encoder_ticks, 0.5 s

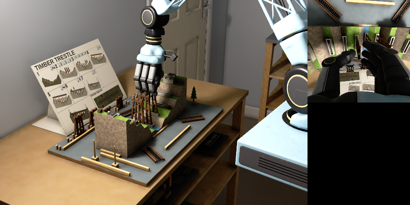R joints 22 35 17 103 -4 45 -101, 707 -76 167, -2 12 -99, -10 99 12, 17, tips 0 -21 176, 30 19 178, 0 19 178, -30 18 178. Torso joints 582. Base. Camera -278 1166 834, 56 -72 -42, -79 -61 -1
2298,2448,2238,3222,1999,2558,903,17,0,-21,176,30,19,178,0,19,178,-30,18,178,582,0,0,2048

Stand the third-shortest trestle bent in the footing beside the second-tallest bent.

2295,2442,2235,3218,1998,2570,911,17,0,-21,176,30,19,178,0,19,178,-30,18,178,582,0,0,2048
